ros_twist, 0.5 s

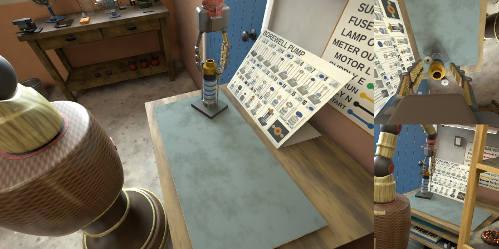R 626 -105 233, 1 0 -100, -90 44 0, 76. Base. Camera 218 -561 555, 36 59 -72, 81 -58 -8

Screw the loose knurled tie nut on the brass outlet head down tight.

twist: {linear: {x: -0.014, y: -0.002, z: -0.002}, angular: {x: 0.00, y: 0.00, z: 0.00}}
gripper: {position: 0.076}
cmd_vel: {linear: {x: 0.000, y: 0.000}, angular: {z: 0.000}}
